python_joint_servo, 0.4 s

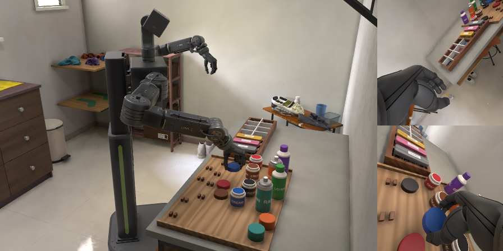R joints 85 113 -101 112 101 -40 -25, 346 -501 89, 0 0 -100, 97 26 0, 49, tips 12 7 104, 20 68 105, 5 68 105, -8 34 49, -18 33 44. L joints 141 87 -122 114 -69 70 163, 429 331 273, 0 -1 -100, -71 71 -1, 15, tips 13 -25 105, 20 -53 105, 5 -54 105, -9 -34 55, -18 -33 50. Torso joints 681. Base. Camera -16 -1639 734, 15 92 -37, 99 -16 0
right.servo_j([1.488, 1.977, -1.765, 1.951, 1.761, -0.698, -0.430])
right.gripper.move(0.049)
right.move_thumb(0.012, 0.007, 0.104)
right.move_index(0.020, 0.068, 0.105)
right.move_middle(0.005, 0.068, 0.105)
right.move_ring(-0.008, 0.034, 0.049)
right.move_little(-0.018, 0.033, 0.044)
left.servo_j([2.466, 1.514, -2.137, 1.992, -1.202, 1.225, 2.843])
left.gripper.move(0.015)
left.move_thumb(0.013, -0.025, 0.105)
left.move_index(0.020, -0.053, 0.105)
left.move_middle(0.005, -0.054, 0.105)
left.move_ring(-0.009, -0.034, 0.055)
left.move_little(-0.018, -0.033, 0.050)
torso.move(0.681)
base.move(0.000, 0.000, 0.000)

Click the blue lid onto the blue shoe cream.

right.servo_j([1.586, 1.940, -1.776, 1.534, 2.065, -0.906, -0.882])
right.gripper.move(0.034)
right.move_thumb(0.013, 0.019, 0.104)
right.move_index(0.020, 0.062, 0.104)
right.move_middle(0.005, 0.062, 0.104)
right.move_ring(-0.008, 0.034, 0.048)
right.move_little(-0.018, 0.034, 0.043)
left.servo_j([2.466, 1.513, -2.137, 1.992, -1.202, 1.226, 2.843])
left.move_thumb(0.012, -0.025, 0.104)
